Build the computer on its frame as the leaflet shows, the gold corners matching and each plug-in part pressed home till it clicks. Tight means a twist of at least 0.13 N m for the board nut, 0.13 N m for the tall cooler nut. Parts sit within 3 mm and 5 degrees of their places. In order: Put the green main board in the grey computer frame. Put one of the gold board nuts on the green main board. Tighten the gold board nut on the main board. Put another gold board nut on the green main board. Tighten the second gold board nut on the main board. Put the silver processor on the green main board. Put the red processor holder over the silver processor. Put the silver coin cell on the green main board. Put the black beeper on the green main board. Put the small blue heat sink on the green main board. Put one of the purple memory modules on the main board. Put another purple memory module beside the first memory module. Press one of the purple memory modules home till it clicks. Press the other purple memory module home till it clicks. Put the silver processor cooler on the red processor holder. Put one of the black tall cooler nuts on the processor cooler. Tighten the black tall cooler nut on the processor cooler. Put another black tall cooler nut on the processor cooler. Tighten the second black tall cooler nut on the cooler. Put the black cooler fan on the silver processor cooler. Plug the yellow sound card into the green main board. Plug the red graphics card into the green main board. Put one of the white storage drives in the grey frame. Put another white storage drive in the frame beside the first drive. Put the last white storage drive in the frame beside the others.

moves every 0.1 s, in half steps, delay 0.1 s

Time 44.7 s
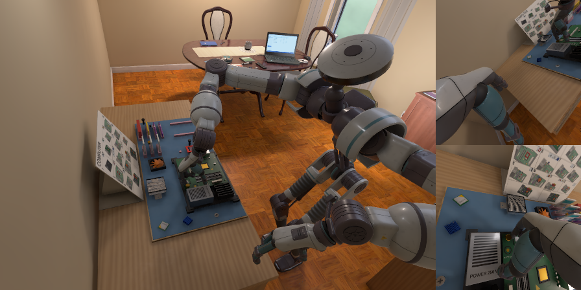C539 R493716447536593491409537520051t521510654i519610654m509554593e510627559 L564676341500600499600500499119t522514652i530370654m506370654e702611318

R484488515
R451490494i501500500e497492488
R447496463i500504501e489494457
R483502437i501505501e486498438
R522506443
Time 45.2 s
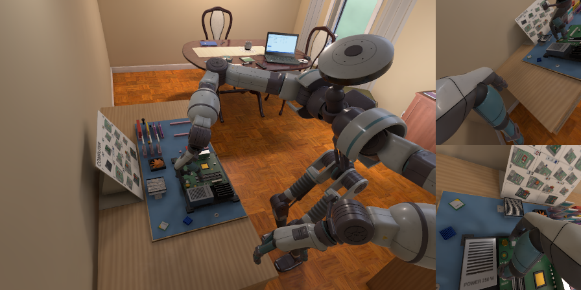C539 R486714444537592491410538520048t521510654i521604655m509554593e509626553 L565676341500600499600500500119t522514652i530370654m506370654e702611318

R537508481
R529510515
R511506524
R501504521i499500499
R500504522i497500499
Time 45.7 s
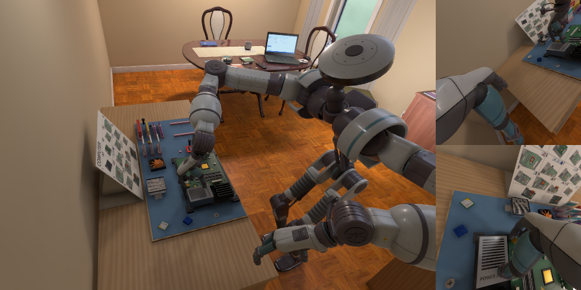C539 R492716441536593491409537519050t521510654i525606655m509554593e509627553 L565676341500600499600500500119t522514652i530370654m506370654e702611318

R502504525
R507504526
R514502522i495494500
R520502516i496491500
R517498515i498490501
